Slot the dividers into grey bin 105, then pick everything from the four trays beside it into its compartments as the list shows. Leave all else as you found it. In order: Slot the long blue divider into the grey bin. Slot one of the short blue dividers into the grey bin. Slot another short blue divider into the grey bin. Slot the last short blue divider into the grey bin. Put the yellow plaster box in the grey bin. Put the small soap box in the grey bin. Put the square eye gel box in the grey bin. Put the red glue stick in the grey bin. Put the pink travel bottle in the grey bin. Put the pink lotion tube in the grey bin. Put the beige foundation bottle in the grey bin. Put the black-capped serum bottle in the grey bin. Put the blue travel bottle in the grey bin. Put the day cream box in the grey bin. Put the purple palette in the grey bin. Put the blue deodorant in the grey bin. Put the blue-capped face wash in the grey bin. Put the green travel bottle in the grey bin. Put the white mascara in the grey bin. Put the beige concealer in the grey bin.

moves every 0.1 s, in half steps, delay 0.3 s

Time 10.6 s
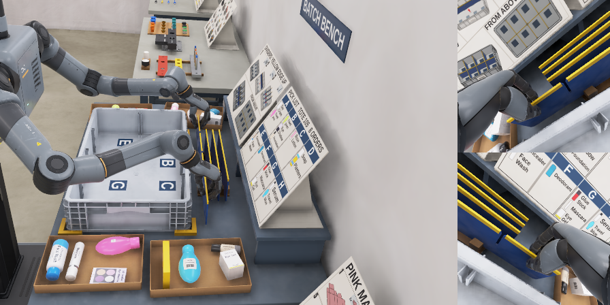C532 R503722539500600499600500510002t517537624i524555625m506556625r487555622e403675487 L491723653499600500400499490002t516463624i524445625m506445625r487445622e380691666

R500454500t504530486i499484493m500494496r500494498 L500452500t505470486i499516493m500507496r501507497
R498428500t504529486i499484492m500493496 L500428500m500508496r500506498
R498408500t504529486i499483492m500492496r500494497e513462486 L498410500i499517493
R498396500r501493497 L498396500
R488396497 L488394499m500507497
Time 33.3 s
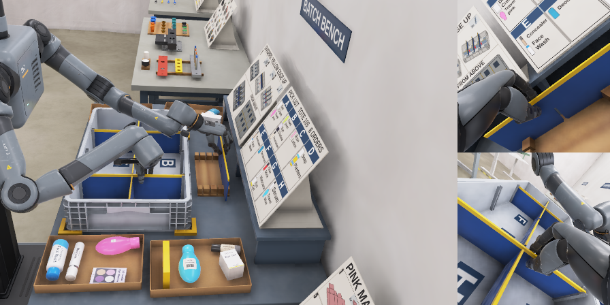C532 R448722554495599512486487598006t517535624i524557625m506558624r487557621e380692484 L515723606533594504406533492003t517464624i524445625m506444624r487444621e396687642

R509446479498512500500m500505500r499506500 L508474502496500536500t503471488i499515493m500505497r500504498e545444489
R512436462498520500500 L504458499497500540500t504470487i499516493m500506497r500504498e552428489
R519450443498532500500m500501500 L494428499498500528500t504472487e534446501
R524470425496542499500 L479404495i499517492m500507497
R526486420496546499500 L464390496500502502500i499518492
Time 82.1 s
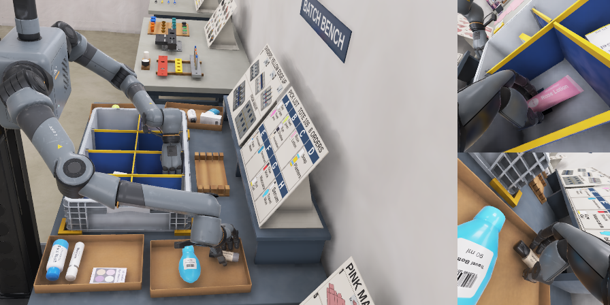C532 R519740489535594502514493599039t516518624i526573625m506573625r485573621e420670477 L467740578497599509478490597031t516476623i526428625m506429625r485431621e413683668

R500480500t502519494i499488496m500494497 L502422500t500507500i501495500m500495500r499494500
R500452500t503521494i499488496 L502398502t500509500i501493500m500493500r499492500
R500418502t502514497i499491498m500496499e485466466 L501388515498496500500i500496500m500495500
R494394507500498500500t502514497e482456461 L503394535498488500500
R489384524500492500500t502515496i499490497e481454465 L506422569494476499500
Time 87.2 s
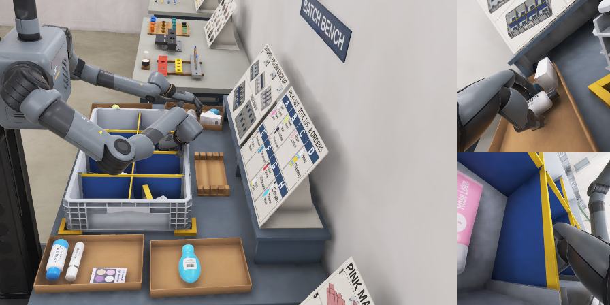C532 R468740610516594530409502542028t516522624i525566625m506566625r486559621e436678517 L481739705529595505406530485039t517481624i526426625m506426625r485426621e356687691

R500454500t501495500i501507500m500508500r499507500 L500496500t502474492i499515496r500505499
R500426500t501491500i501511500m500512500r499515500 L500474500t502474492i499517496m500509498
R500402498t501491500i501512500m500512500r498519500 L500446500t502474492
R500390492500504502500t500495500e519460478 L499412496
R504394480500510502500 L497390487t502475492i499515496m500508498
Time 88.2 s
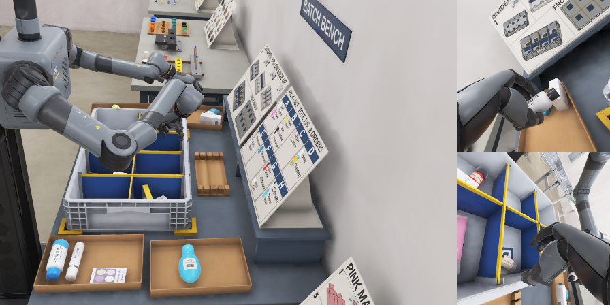C532 R470708603519595525416503554055t516511624i527582625m506582625r484582621e439668507 L480714700528596505405528486032t517477623i526428624m506428624r485429621e354677698

R528502408494552509500 L484494374499510516500m500505499
R528500408494552511500 L484498374497512514500t501482496i499510498
R527500406495552511500 L483498371499512514500
R527502406496552509500e454474439 L481500373499510516500
R529502406498552510500 L479498373499510516500
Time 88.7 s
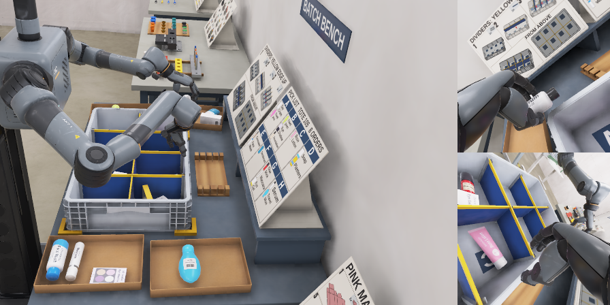C532 R478707575520598508455502590055t516511624i527582625m506582625r484582621e427665482 L476706665515599501401515495032t517477623i526428625m506428624r485429621e362674699

R531500406498552510500 L474498374499512514500t501483496r500502500
R529500406499552512500 L470500375499512514500
R527500406500552510500 L465500378499510514500
R527502406500552510500 L461498377499510514500r500503499
R529500406502552511500 L456498380501510515500
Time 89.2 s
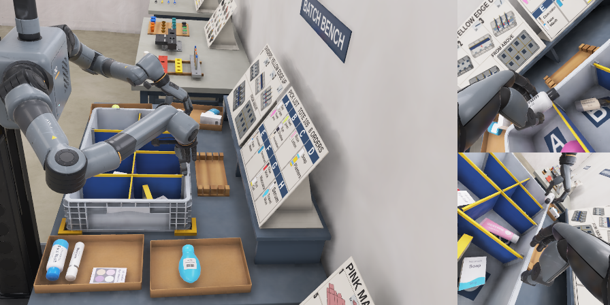C532 R485707549511599499503501600055t516511624i527582625m506582625r484582621e414659468 L469706631501600500400501504033t517477623i526428625m506428625r485428621e380682692

R529500404504552511500 L452500381501510515500
R529500404504552509500 L450500383501510515500
R529502404504552509500e466468478 L447500384501510513500
R529500404507552508500e473468482 L443500385501510513500e556514420
R527500404507552508500 L441500387501510513500e551512415
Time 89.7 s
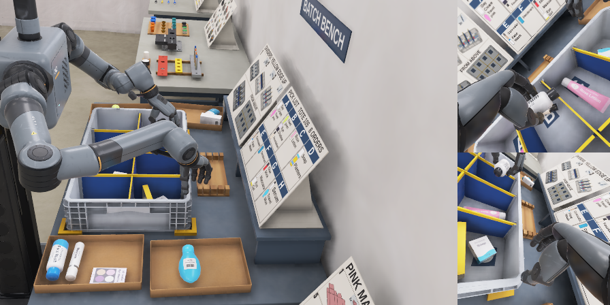C532 R492707523501600499550501587055t516511624i527582625m506582625r484582621e404652460 L456706599488599502401488513033t517477623i526428625m506428625r485429621e398689676

R527500404507552508500 L438500388501510513500e543512407
R527502404507552506500 L439500386501508513500e534510399
R527504404509552504500 L441498387501508513500e545488407
R527510404509552504500 L441498387501510513500e564456420
R526524407507550504500 L440500389501510513500e573432426
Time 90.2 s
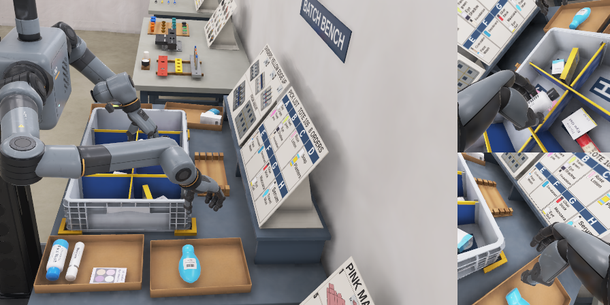C532 R499707500495600506582501557055t516511624i527582625m506582625r484582621e398646457 L442706572479598505404478520033t517477623i526428625m506428625r485429621e409692657

R524536417508546502500 L443500394501508513500e568422425
R514546444506532501500 L455500415502506511500e551428435
R506546471502516500500 L468500440500504508500e535442452
R502528492 L482498469e517466477
R500510502
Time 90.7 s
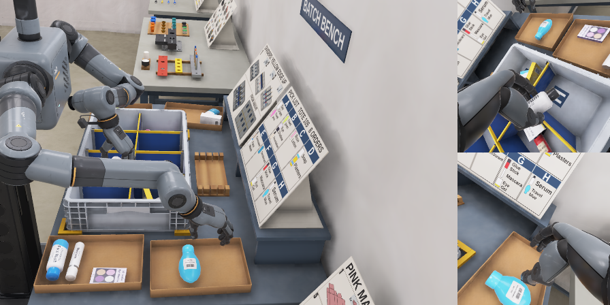C532 R506715475497598517599501514055t516511624i527582625m506582625r484582621e396647456 L425706540468594510410467526033t517477623i526428625m506428625r485429621e427676630

hold
hold
hold
hold
L502500498
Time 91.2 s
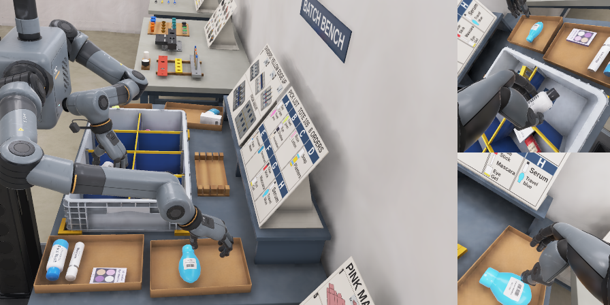C532 R506718475497598517599500512055t516511624i527582625m506582625r484582621e396649457 L423706537466594510410465527033t517477623i526428625m506428625r485429621e429672627

hold
hold
hold
B496500500
B485500500
B472500500
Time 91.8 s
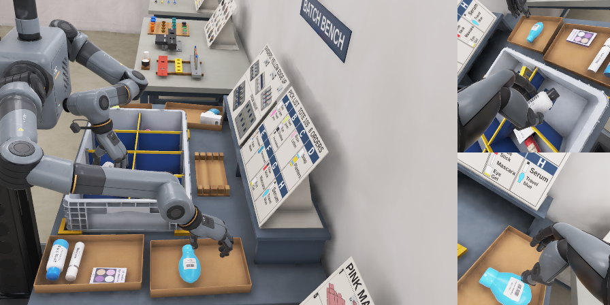C532 R506718474497598517599500512055t516511624i527582625m506582625r484582621e396649457 L423706536466594509410465527033t517477623i526428625m506428625r485429621e429672627

B468500499
B476500499
hold
hold
hold
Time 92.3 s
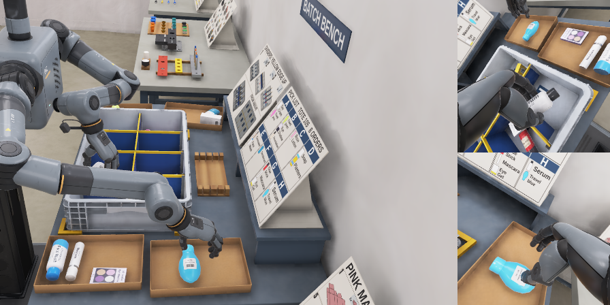C532 R496718474497598517599501512055t516511624i527582625m506582625r484582621e387649456 L414706535466594509410465527033t517477623i526428625m506428625r485429621e420672626

hold
hold
Lt500483496i499509498m500505498r500502500
hold
hold
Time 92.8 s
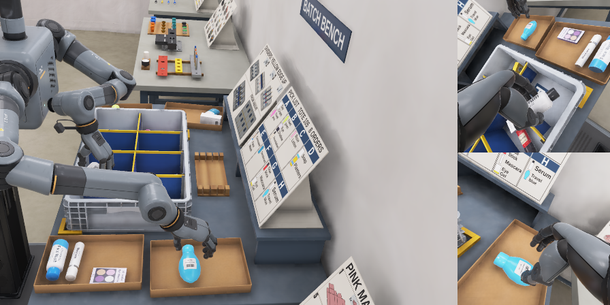C532 R495719473497598517599501512055t516511624i527582625m506582625r484582621e384649456 L412706535466594509411465527033t517477623i526428625m506428625r485429621e417672626

hold
L498498500
Rt500496500i500504500m500504500r500504500 L496506501t502482496i499510498
Rt500491500i501509500m500510500r499510500 L498526502e507488508
R502508500t500489500i501511500m500511500r499511500 L500552502e516474512
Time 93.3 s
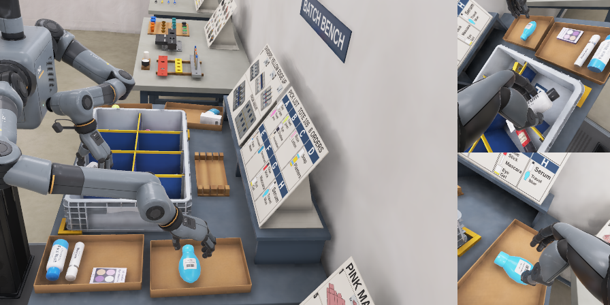C532 R494719473497598517599501512055t516511624i527582625m506582625r484582621e384649456 L411706535466594509410465527033t517477623i526428625m506428624r485428621e417672626

R500526500 L500572502e516472512
R500544502500498500500 L500584502e504494509
R500556502 L500588500
R500562502500498500500 L500584500
R500556502 L500566502
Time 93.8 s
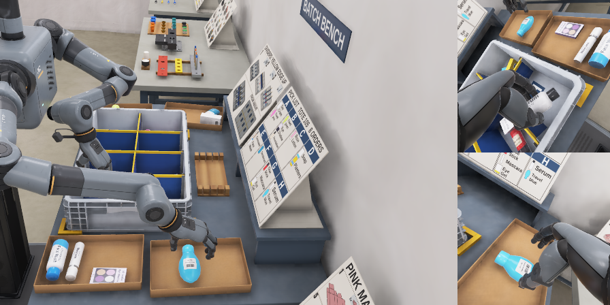C532 R494722473497598517599501512078t516500624i528594625m506594625r483594621e385652456 L411718535466594510410465527033t517477624i526428625m506428624r485428621e420668628

R500546500 L500548502
R498534500 L498534502
R498524500 L498522500
L500510500
R500502500
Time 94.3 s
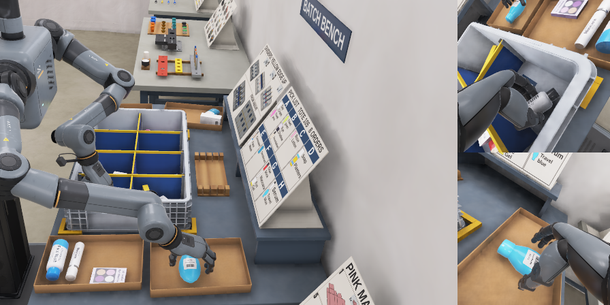C532 R494736473497598517599501514079t516499624i528594625m506594625r483594621e387660459 L411737536466594510411465527033t517477624i526428625m506428624r485428621e416674628

hold
hold
Rt501503500i500496500m500496500r500496500 L500500500t501489498i500506499m500503499r500502500
Rt501509500i499490500m500490500r501491500 L500498500t500498500i500501500m500501500r500501500
Rt500511500i499488500m500488500r501489500 Lt500501500i500499500m500499500r500499500
Rt500511500i499489500m500489500r501489500 L500492500t500501500i500498500m500498500r500498500
